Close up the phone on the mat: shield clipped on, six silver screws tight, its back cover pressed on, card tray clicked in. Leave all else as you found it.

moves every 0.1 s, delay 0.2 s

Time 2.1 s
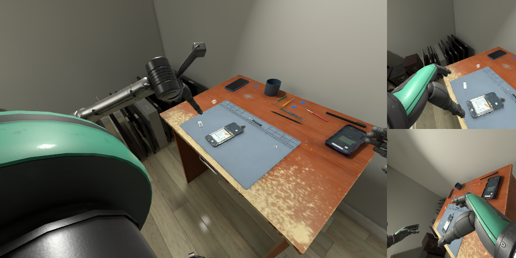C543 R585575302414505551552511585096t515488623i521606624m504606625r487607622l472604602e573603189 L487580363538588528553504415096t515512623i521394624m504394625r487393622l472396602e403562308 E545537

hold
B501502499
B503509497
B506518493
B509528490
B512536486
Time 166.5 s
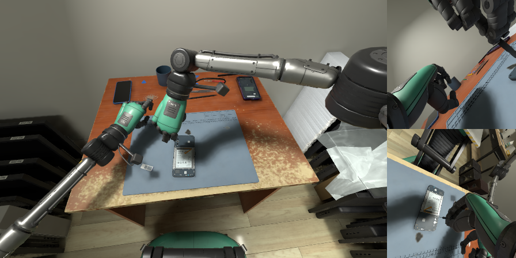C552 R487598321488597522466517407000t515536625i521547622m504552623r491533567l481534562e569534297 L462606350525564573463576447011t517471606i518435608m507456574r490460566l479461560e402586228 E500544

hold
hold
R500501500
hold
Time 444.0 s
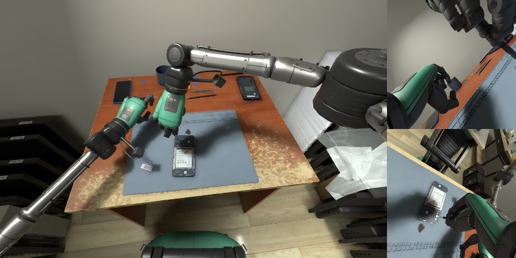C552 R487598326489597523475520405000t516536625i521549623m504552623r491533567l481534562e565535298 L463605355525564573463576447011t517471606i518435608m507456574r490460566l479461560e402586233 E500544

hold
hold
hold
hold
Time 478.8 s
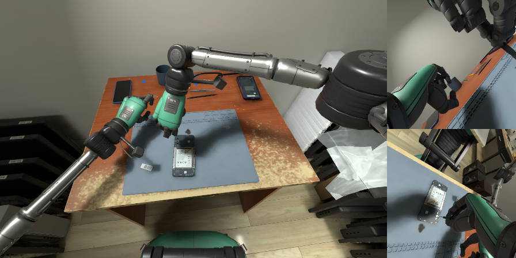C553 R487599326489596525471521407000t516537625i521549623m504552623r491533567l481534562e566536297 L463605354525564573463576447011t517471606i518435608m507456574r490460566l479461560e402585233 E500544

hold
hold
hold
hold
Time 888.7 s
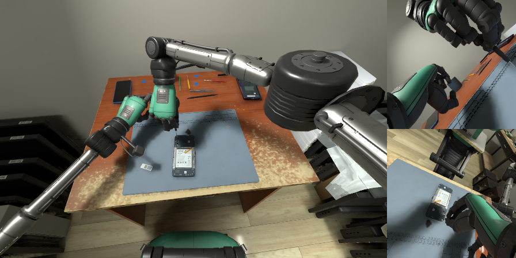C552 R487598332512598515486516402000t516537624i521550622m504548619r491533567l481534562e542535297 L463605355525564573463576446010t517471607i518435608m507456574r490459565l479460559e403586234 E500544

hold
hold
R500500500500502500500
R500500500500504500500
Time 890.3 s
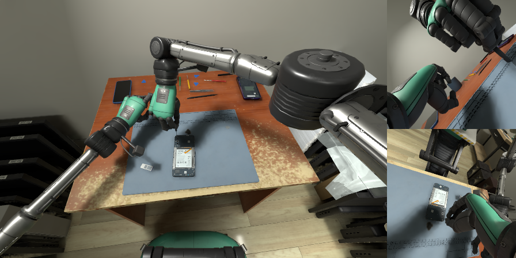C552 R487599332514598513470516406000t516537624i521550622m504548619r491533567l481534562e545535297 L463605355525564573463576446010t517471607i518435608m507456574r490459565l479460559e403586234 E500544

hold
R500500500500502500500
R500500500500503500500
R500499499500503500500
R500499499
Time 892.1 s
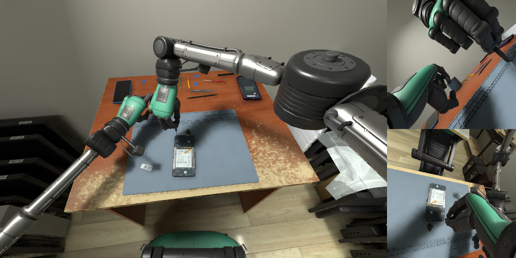C552 R487599332516598511461516409000t516537624i521550622m504548619r491533567l481534562e547536297 L463605355525564573463576446010t517471607i518435608m507456574r490459565l479460559e403586234 E500544

R500500500500504500500
hold
hold
hold
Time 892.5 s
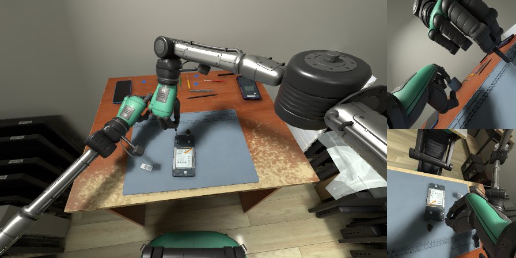C552 R487599332516598510458516411000t516537624i521550622m504548619r491533567l481534562e548536297 L463605355525564573463576446010t517471607i518435608m507456574r490459565l479460559e403586234 E500544

R500500499500502500500
R500500500500503500500
R500499500500503500500
hold
hold
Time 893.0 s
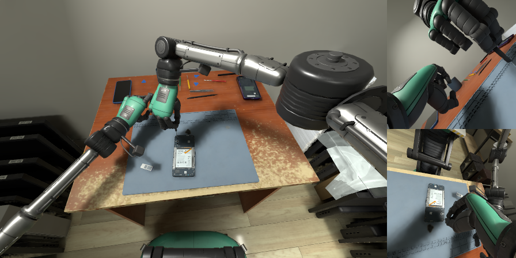C552 R487599332516598510455516412000t516537624i521550622m504548619r491533567l481534562e549536297 L463605355525564573463576446010t517471607i518435608m507456574r490459565l479460559e403586234 E500544

hold
R500500500500502500500
R500500500500504500500
hold
hold
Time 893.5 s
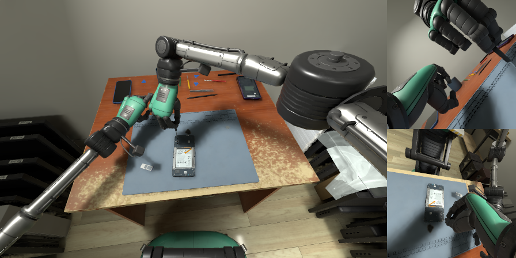C552 R487599332517598510453516413000t516537624i521550622m504548619r491533567l481534562e549536297 L463605355525564573463576446010t517471607i518435608m507456574r490459565l479460559e403586234 E500544

hold
R500501499
hold
R500501500
hold
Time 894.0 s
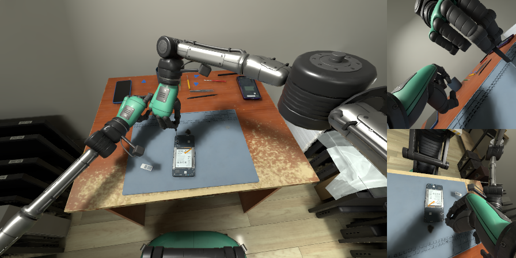C552 R487599331517598509452516414000t516537624i521550622m504548619r491533567l481534562e549536298 L463605355525564573463576446010t517471607i518435608m507456574r490459565l479460559e403586234 E500544

hold
hold
R500499500
hold
R500498500500501500500
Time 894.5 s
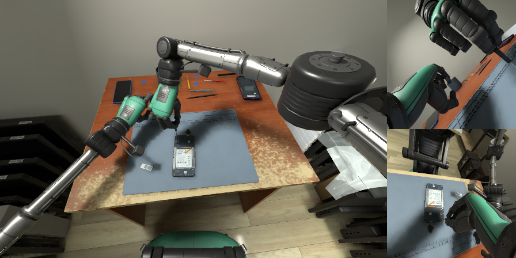C552 R487599332517598509452516414000t516537624i521550622m504548619r491533567l481534562e549536298 L463605355525564573463576446010t517471607i518435608m507456574r490459565l479460559e403586234 E500544

R500499500500502500500
R500499500500502500500
R500500500500502500500
hold
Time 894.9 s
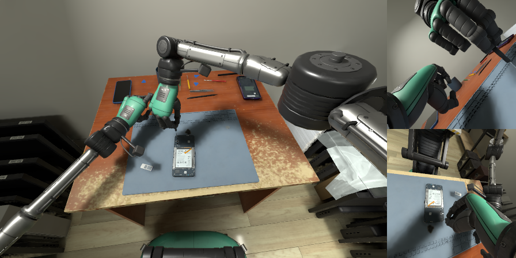C553 R487599332517598509450516415000t516537624i521550622m504548619r491533567l481534562e550536298 L463605355525564573463576446010t517471607i518435608m507456574r490459565l479460559e403586233 E500544

hold
hold
R500500500500502500500
R500500500500504500500
hold
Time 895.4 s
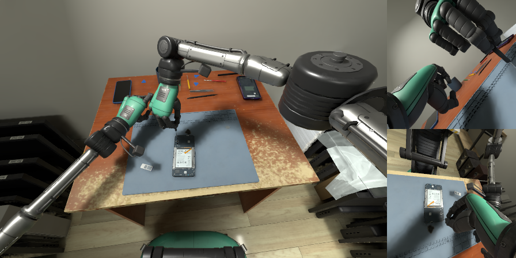C552 R487599332517598509448516416000t516537624i521550622m504548619r491533567l481534562e550536298 L463605355525564573463576446010t517471607i518435608m507456574r490459565l479460559e403586233 E500544

hold
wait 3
R500500500
hold
hold
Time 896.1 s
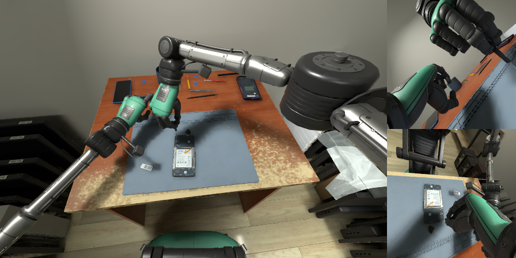C552 R487599332517598508446516417000t516537624i521550622m504548619r491533567l481534562e551536298 L463605355525564573463576446010t517471607i518435608m507456574r490459565l479460559e403586234 E500544

hold
hold
R500500499
R501501499
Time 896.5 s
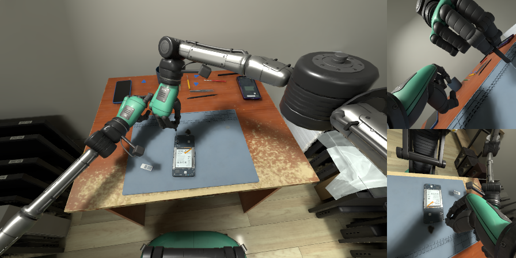C552 R487599332517598508446516417000t516537624i521550622m504548619r491533567l481534562e550536298 L463605355525564573463576446010t517471607i518435608m507456574r490459565l479460559e403586234 E500544

hold
R501501500500501500500
R500500500500504500500
R500500500500508500500e507497501
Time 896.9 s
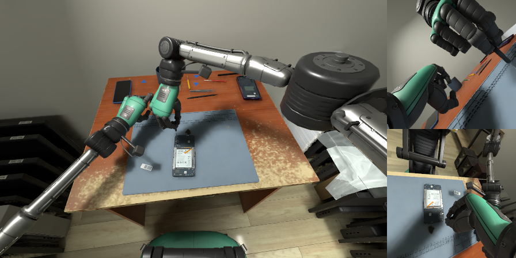C552 R487599332517598508446516417000t516537624i521550622m504548619r491533567l481534562e551537298 L463605355525564573463576446010t517471607i518435608m507456574r490459565l479460559e403586234 E500544

R500500500500512500500
R500500500500514500500
R500500500500515500500
R499500500500515500500
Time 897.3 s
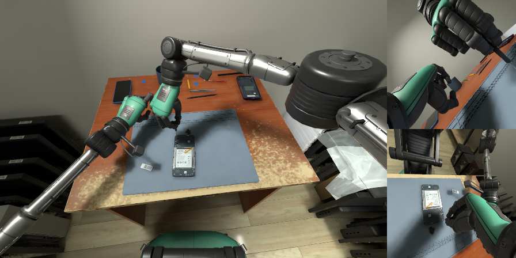C553 R487599331518598506436517425000t516537624i521550622m504548619r491533567l481534562e555536298 L463605355525564573463576446010t517471607i518435608m507456574r490459565l479460559e403586234 E500544

R499500500500516500500
R499500500500516500500
R500500500500515500500
R500500500500515500500e513496499
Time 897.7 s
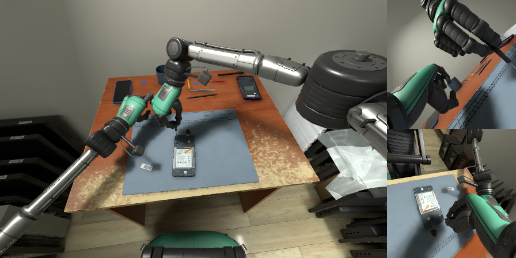C553 R487599331519598502422517440000t516537624i521550622m504548619r491533567l481534562e560536298 L463604355525564573463576446010t517471607i518435608m507456574r490459565l479460559e403586234 E500544

R500500500500516500500
R500500500500516500500
R500500501500515500500
R500500501500515500500
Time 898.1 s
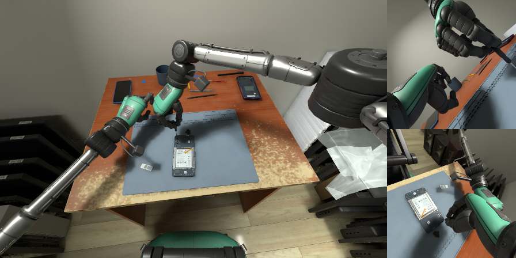C552 R486599331519598497409517461000t516537624i521550622m504548619r491533567l481534562e564535298 L463605355525564573463576446010t517471607i518435608m507456574r490459565l479460559e403586234 E500544

R500500500500513500500
R500500500500510500500
R500500500500506500500
hold
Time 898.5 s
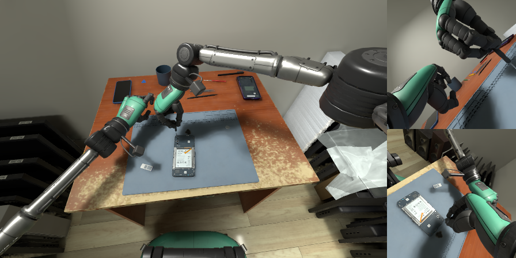C552 R486599331519598494404517477000t516537624i521550622m504548619r491533567l481534562e568535297 L463605355525564573463576446010t517471607i518435608m507456574r490459565l479460559e403586234 E500544

hold
R501500500500504500500
R501500500500508500500
R501500500500513500500e509494499
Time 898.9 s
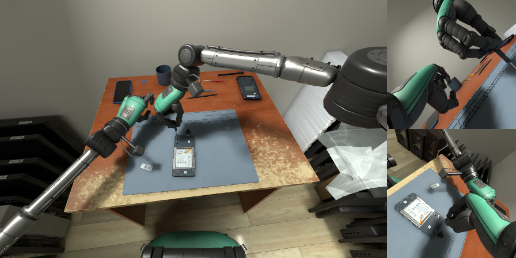C552 R486599331519598493403517481000t516537624i521550622m504548619r491533567l481534562e569534297 L463605355525564573463576446010t517471607i518435608m507456574r490459565l479460559e403586234 E500544

R500500500500516500500
R500500500500518500500
R500500501500518500500
R500500501500518500500
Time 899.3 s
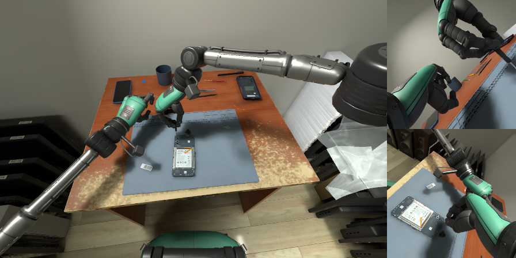C553 R486599331517598490401517499000t516537624i521550622m504548619r491533567l481534562e573532297 L463605355525564573463576446010t517471607i518435608m507456574r490459565l479460559e403586234 E500544

R500500500500517500500
R500500500500515500500e505490499
R499500500500511500500
R500500500501506500500
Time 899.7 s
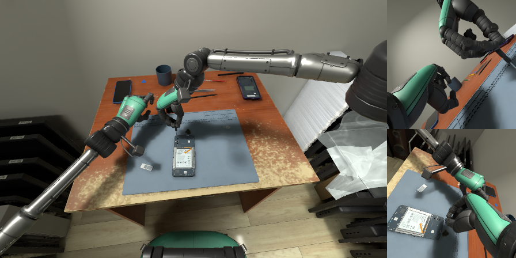C553 R486599331514598486404517523000t516537624i521550622m504548619r491533567l481534562e575529296 L463604355525564573463576446010t517471607i518435608m507456574r490459565l479460559e403586234 E500544

hold
R500499500500501500500
hold
R500499500
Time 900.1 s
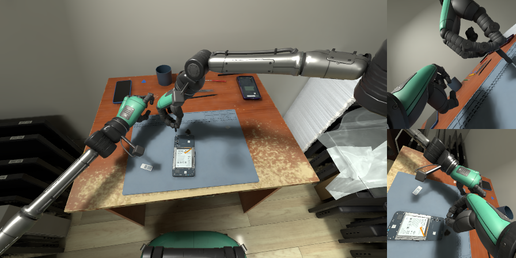C552 R486599331513598486406517531000t516537624i521550622m504548619r491533567l481534562e576528296 L463605355525564573463576446010t517471607i518435608m507456574r490459565l479460559e403586234 E500544

hold
hold
hold
hold
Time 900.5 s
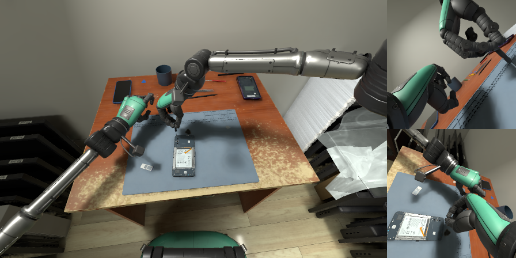C552 R486599331513598485407517531000t516537624i521550622m504548619r491533567l481534562e576528296 L463605355525564573463576446010t517471607i518435608m507456574r490459565l479460559e403586234 E500544

hold
hold
hold
hold
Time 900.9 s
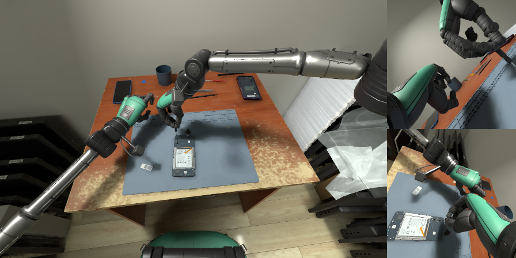C552 R486599331513598485407517531000t516537624i521550622m504548619r491533567l481534562e576528296 L463605355525564573463576446010t517471607i518435608m507456574r490459565l479460559e403586234 E500544

hold
hold
hold
hold
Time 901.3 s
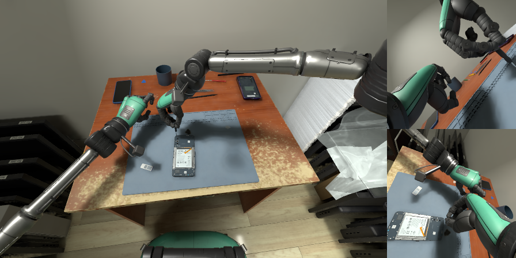C552 R486599331513598485407517531000t516537624i521550622m504548619r491533567l481534562e576528296 L463605355525564573463576446010t517471607i518435608m507456574r490459565l479460559e403586234 E500544

hold
hold
hold
hold
